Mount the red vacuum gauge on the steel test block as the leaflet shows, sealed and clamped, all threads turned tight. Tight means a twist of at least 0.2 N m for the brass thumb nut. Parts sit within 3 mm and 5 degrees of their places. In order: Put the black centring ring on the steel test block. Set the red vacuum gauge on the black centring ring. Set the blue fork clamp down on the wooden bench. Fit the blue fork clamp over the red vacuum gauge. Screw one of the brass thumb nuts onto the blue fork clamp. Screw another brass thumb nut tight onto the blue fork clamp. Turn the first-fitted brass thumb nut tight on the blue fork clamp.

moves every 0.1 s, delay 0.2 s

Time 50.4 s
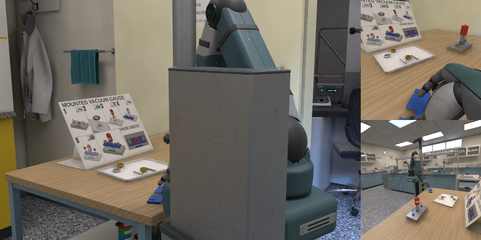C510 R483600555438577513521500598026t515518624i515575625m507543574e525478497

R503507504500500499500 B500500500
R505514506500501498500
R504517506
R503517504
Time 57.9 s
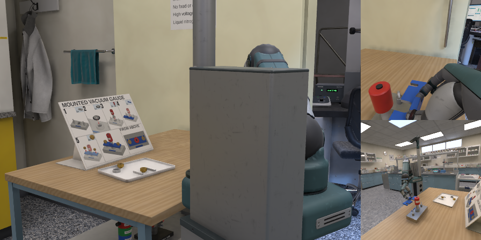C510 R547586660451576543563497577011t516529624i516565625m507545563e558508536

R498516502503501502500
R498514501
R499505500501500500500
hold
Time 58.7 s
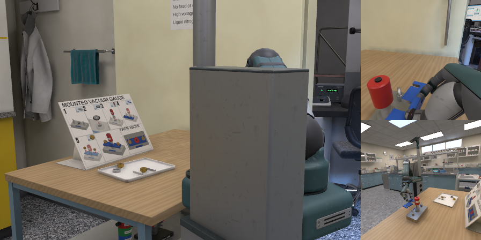C510 R546591661450574546564495577011t519528624i516565625m507545563e557511537

R498500502502498498500i500471487
R496501502503497497500t507529489
R496501502503497497500
R495500502503497497500t506530488i506472488
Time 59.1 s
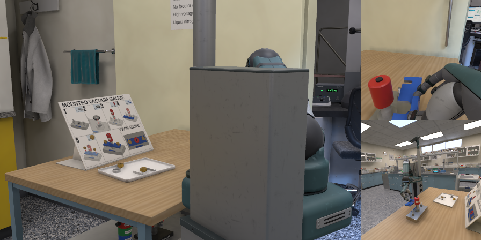C510 R546591661451574546563493578011t513529624i520565625m507545563e557511538

R496500503503497497500
R497501502502498497500t501530488
R498500500501499499500
hold
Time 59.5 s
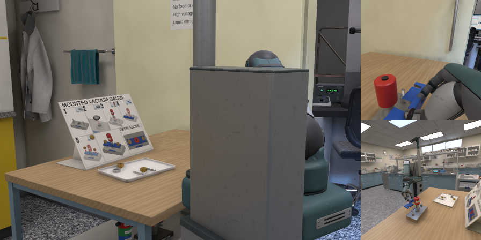C510 R544591663453575547559487580011t521528624i515564625m507545563e557512538

hold
Rt499529488
Rt499526490i505475490
Rt498524491i504477491
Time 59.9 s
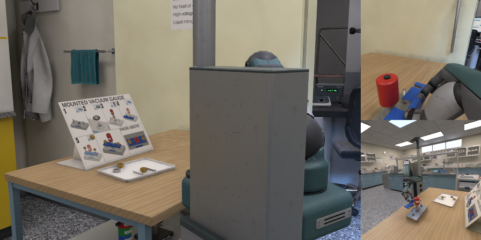C510 R544591663453575547558486580011t520528624i515564625m507545563e556512538

Rt499522492i504478492
Rt500521493i503479492
Ri503480493
Rt500520494
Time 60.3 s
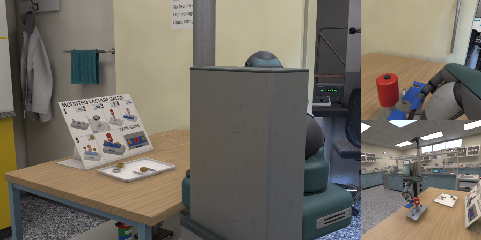C510 R544591663453575547558486580012t518528624i515565625m507545563e556512538

Ri503481493
Rt500520494i503481494
R499499500500501502500
R499499501500502503500i503482494
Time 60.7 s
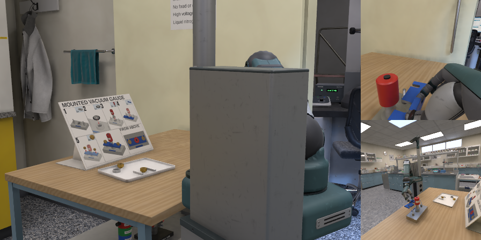C510 R544591663453575547558486580012t517528624i515565625m507545563e556512538

R498500501500502503500t501519494
R499500500500501502500
hold
hold
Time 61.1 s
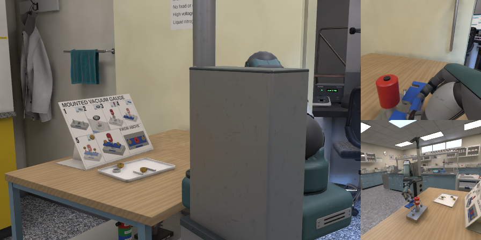C510 R543591663451573548560488579012t516528624i515565625m507545563e556513538

hold
R497499502500501502500
R494498504500501503500
R491499505499500503500
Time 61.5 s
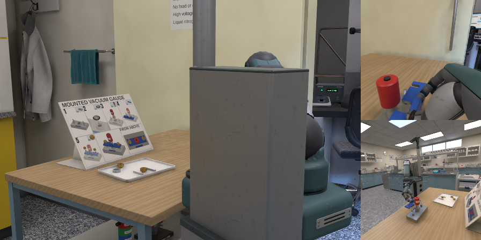C510 R543591663451573548561489579012t516528624i515565625m507545563e556513538

R491500506499500502500
R492502506
R493504506500500501500
R495507504
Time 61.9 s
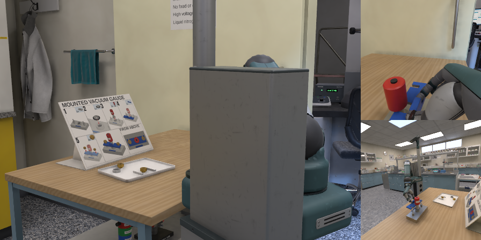C510 R540591666449571548561492579012t516528624i515565625m507545563e555515539

R497510502
R497509502500500500500
R496507503
R496506503
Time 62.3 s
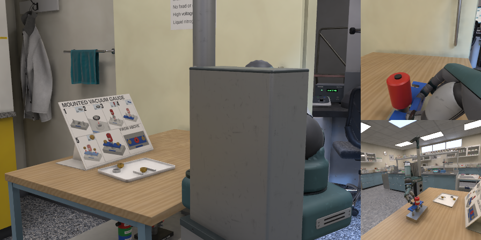C510 R538594667448571547561492579012t516528624i515565625m507545563e554519541

R498505501500500500500
R499505500
R500504500
R500503500
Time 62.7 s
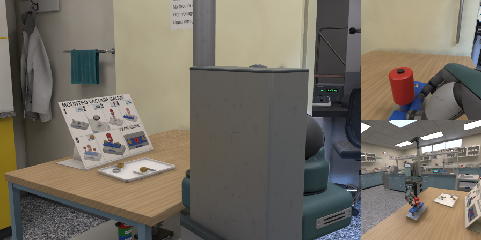C510 R537597668448571547561493579012t516528624i515565625m507545563e554522542

hold
hold
Rt500514496i502485495
Rt500504499i501495499
Rt500499500i500501500
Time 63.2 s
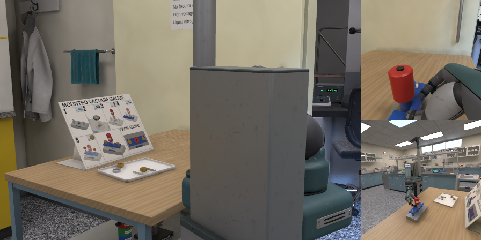C510 R537598668447571547561493579012t517529624i515566625m507545563e554523542

Rt500496500i500503500
Rt500494500i500504500
Rt499492501i500506500m500499505
Ri501504500m500500506
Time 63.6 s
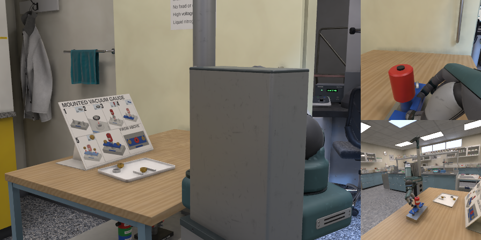C510 R536598668447571547561493579014t517527624i515568626m507545563e554523542

Ri500502500m499500507
Rt498497500m499500506
Rm500499505
R501499499t497498500
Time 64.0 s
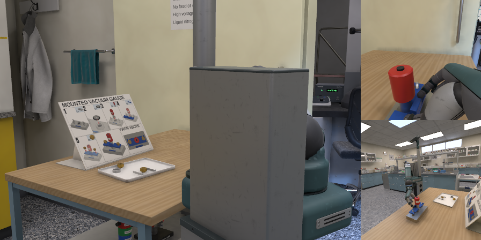C510 R536598668447571547561493579023t517521625i515573626m507544569e554523542

R506492495500501500500t497498500m500500502
R512484491
R514481490500502500500t499500500
R512484491t501501500
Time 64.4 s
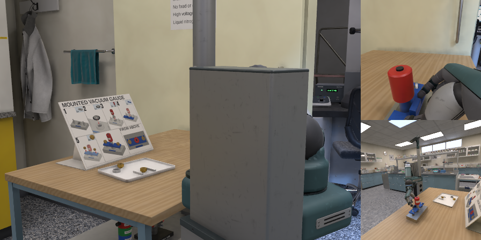C510 R537597668448571547561493579024t515519625i515574626m506543574e554521542

R507491495500501500500
Rt501501500
hold
hold
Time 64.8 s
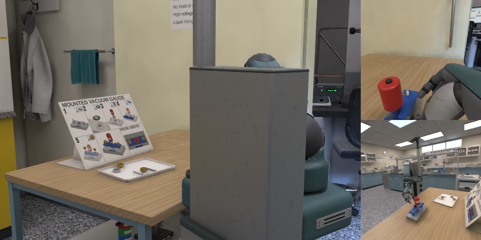C510 R542591664449571548563493577024t515519624i515574626m506543574e556514539

R495500491498497496500t501503499i501496499
R490501482496493492500t501507499i501492499m500500498
R485501475495490488500t500502500i500497500m500501500
R483503472494488487500t500504500i500496500m500500499
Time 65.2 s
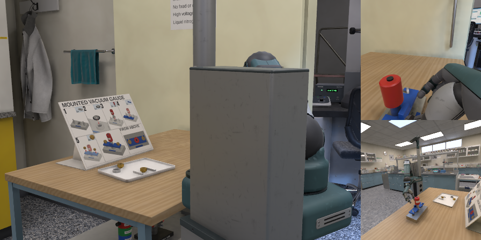C510 R541591662450574546560492579021t515522624i515572625m506543574e556513538

R481503470493487487500t500497501i500503501m500500501
R480502470493487487500i500503500m500500501
R481502470494486487500
R481503470494486487500t500499500
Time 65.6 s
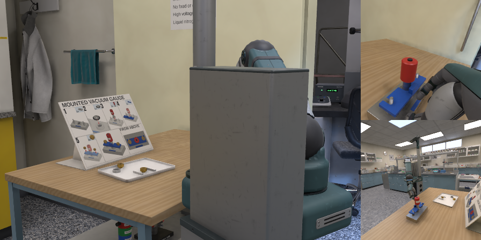C510 R534593650458585531545489589018t515524624i516569626m506543573e553505534

R480503470494485487500
R480503471494485488500
R480503471494485488500
R481503472495485489500
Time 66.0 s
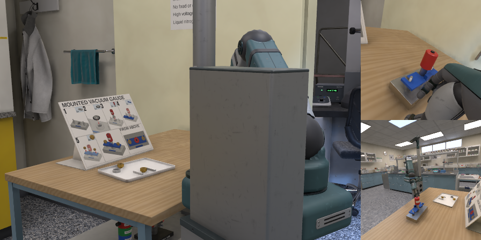C510 R527594637470594516523491597021t515522625i516572625m506544574e550498529

R481504471495485489500
R482503473495485489500
R485503477495487491500
R488502483497490494500
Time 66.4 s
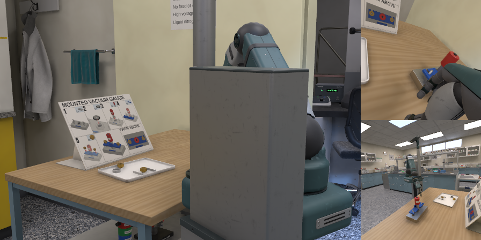C510 R520596625483599504501496600021t515522625i516572625m506544574e546493525

R493501490498495497500
R497500496499498499500
hold
hold
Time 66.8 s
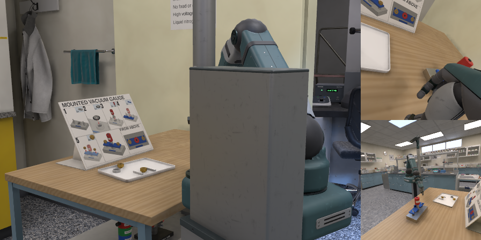C510 R516597619491600499489500599021t515522625i516572625m506544574e544491523

B502500501
B507500505
B515500511
B523500517
B531501523
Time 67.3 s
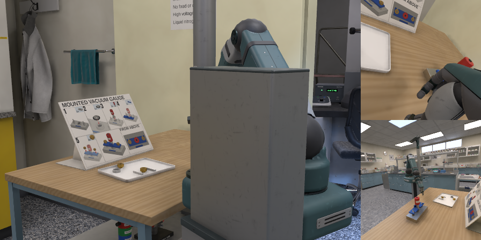C510 R516597619491600499488500599021t515522625i516572625m506544574e545491523

R500500500 B539501528
R499500500 B546501532
B552502536
B558502542
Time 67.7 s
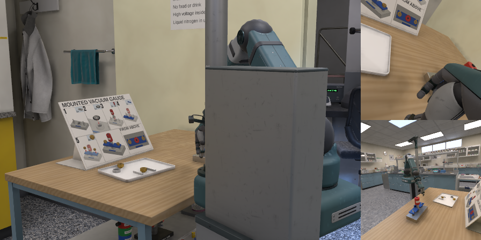C510 R516596623491600498482500598021t515522625i516572625m506544574e550491530

B563503545
B567503547
R500500500 B570503550
B573503550
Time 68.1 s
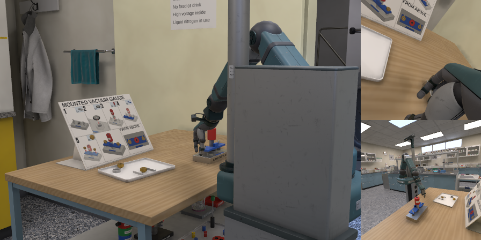C510 R515597633491600497471500596021t515522625i516572625m506544574e560491543

B574504553
B575504554
B574504552
B574503550
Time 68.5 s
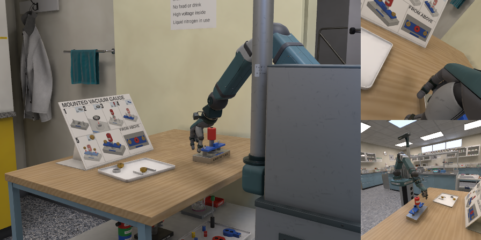C510 R513596644492600496457500590021t515522625i516572625m506544574e570491562

B572503550
B569503549
B564503547
B560503542
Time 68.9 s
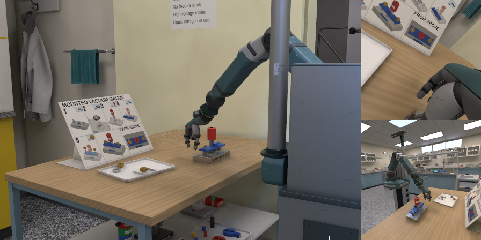C510 R509597656492600495444500583021t515522625i516572625m506544574e578491583

B554502538
B548502533
B541502529
B534501524
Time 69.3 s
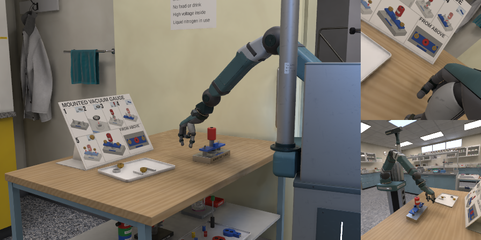C510 R504597664493600494434500575021t515522625i516572625m506544574e582491601

R500500500 B527501517
R501500501 B519501512
B511501508
B505501505
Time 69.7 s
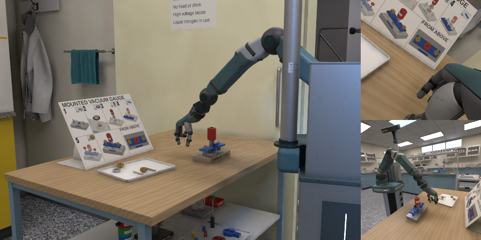C510 R501597669494600493429500570021t515522625i516572625m506544574e583491612

B506501513
B512501526
R500500500 B520501541
R500500500 B526502551
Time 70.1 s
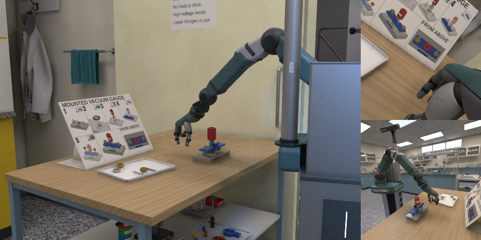C510 R499597670494600493427500569021t515522625i516572625m506544574e583491615

B532502560
R499500499 B536503567
B538503571
B540503575
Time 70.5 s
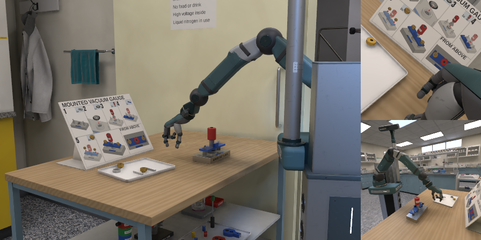C510 R487597658495600492418500557021t515522625i516572625m506544574e578491617

B540503575
B538503574
B534503568
B530502558
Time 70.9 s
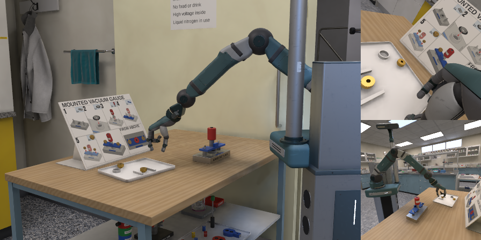C510 R472597642497600491407500538021t515522625i516572625m506544574e570491620

B525502547
B518501534
R501499500 B511501521
R501499500
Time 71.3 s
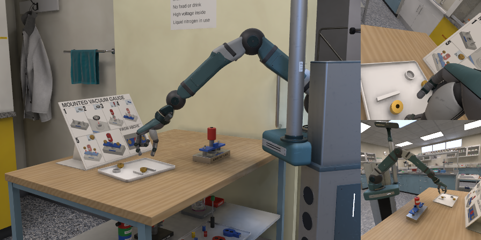C510 R463597625498600491402500520021t515522625i516572625m506544574e563491622

R501499501
R500500501
R500500500
hold
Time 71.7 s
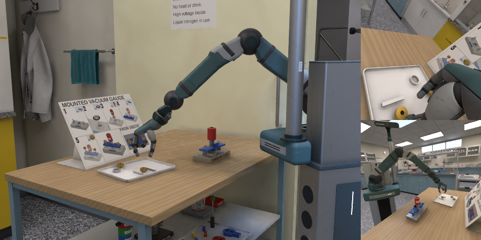C510 R462597623499600491402500517021t515522625i516572625m506544574e562491622

hold
hold
hold
hold
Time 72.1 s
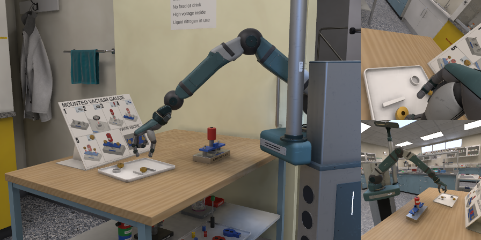C510 R462597622499600491401500517021t515522625i516572625m506544574e562491622

R500502500
R500511500
R499521500
R499525500
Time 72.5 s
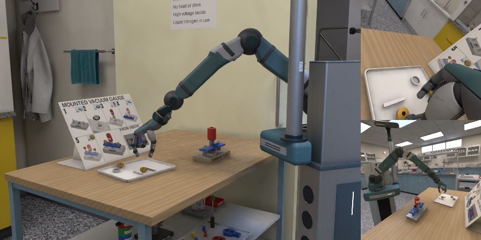C510 R462597622499600491401500517021t515522625i516572625m506544574e562492622

R499523500
R500519500
R500516500
R500510500
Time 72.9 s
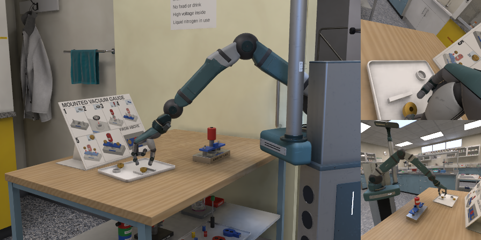C510 R462606622499600491401500517021t515522625i516572625m506544574e558496622

R501504500
hold
Rt500506500i500495500
Ri500491500
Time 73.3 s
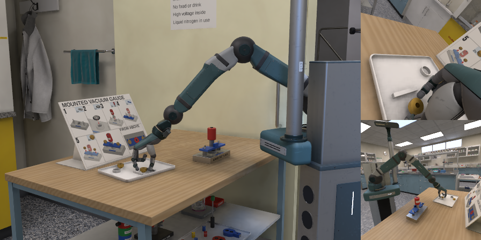C510 R461611622499600491401500517021t515522625i516572625m506544574e556499622

Rt500506500i500496500
Rt500505500i500495500
Rt500503499i500497499
Rt500508498i501491498m500500498
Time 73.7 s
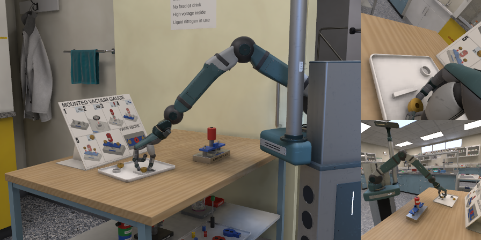C510 R462610622499600491401500517013t515527625i516566625m506544574e556499622

Rt501514496i502486496m500500497
Rt501515495i502485495m500500497
Rt501516495i502485495m500500497
Rm500500497
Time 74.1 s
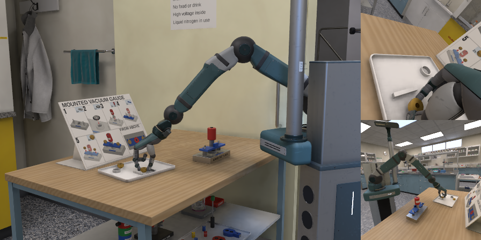C510 R462610622499600491401500517011t515529624i516564625m506544572e556499622

Rt501515496m500500497
Rm500500497
hold
R500498500m500500497
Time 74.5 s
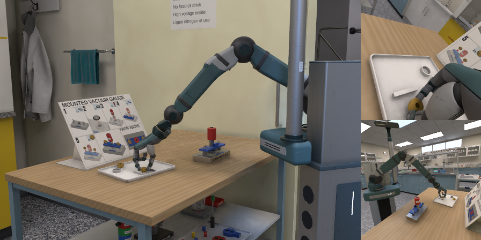C510 R462610622499600491401500517010t516529624i516564625m506544569e556499622

R500489501
R500479501m500500497
R501470500
R501464500
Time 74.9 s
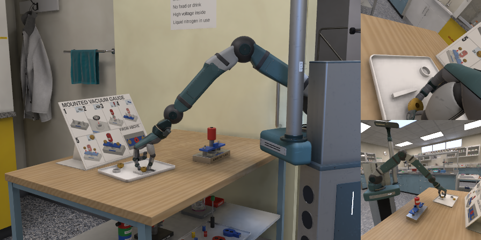C510 R461609622499600491401500517010t516529624i516564625m506544565e557498622

R500455500m500501499
R501448502
R507446506500501500500
R515450512500502500500
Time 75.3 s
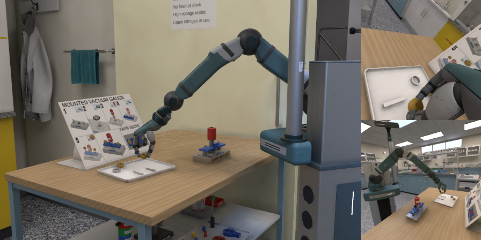C510 R462594622498600491401500517010t516529624i516564625m507544563e563491622

R526460520500504500500
R535471527500505499500
R540484532500507499500
R542494534500508500500
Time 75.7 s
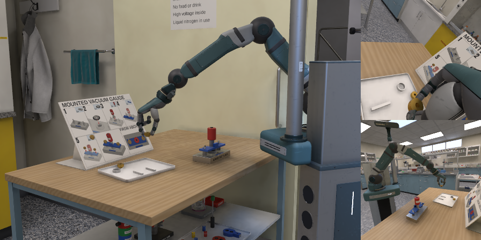C510 R468574627498600491402499520010t516529624i516564625m507545563e575480623

R543499535500508500500
R544500536500508499500
R544500537500509499500
R544500537500509499500
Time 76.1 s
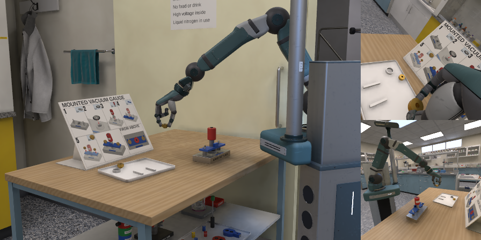C510 R484570639496600491405499530010t516529624i516564625m507545563e589472626

R544501537500510499500
R544500538500510500500
R544500538500511500500
R545500537500511499500
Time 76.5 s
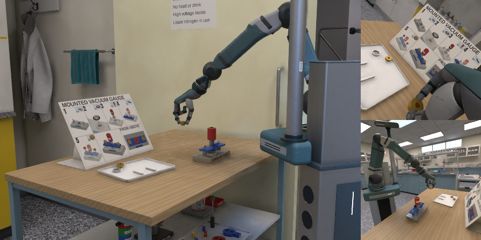C510 R503570653496600491410500543010t516529624i516564625m507545563e601467627

R545500537500512499500
R545500538500513499500
R544501538500513499500
R542504537501513499500
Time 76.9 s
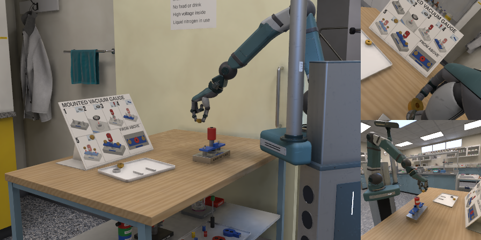C510 R521570667494600492418500557010t516529624i516564625m507545563e611464626

R536515531501511500500
R527528524501508500500
R515537514500505499500
R507539507500502499500
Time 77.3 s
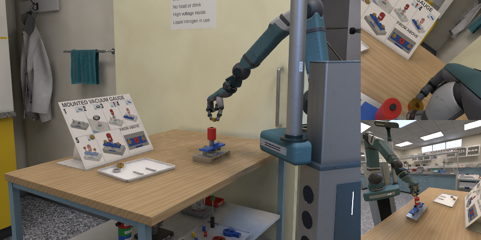C510 R537573680493600493429500570010t516529624i516564625m507545563e617464625

R503533503
R501524501
R501513501
hold
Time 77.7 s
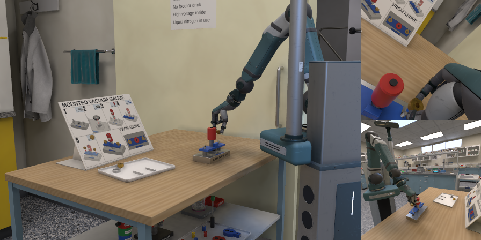C510 R541587684494600493432500573010t516529624i516564625m507545563e608466633

R501500500
hold
R499501500
R499505500
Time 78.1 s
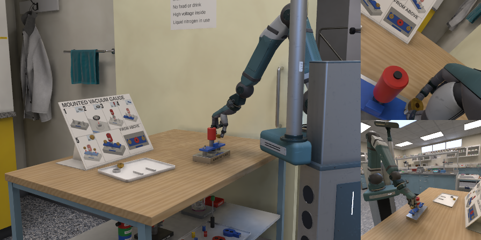C510 R541591684493600494432500573010t516529624i516564625m507545563e606467636

R498510501
R498510501
R499508500
R500506499
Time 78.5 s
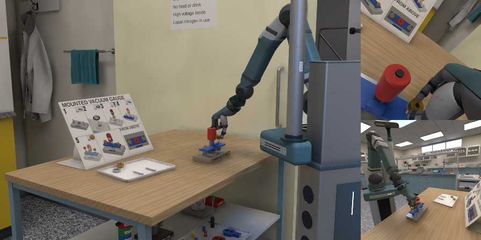C510 R541593684493600494432500573010t516529624i516564625m507545563e604468637

R500506500
hold
R500501500
hold
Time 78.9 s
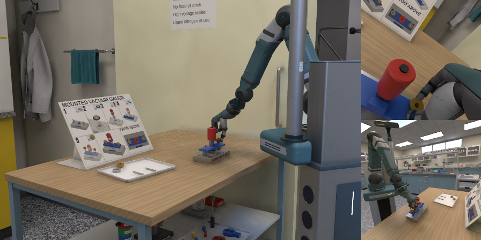C510 R540596684493600493432500573011t516529624i516563625m507545563e602469639

hold
R500500500t501512497i502490497
R501500502t500504499i500496499
R503500511500502500500t500499500i500501500
R503500519500504500500t500497500i500503500
R491500512500501500500i500503500
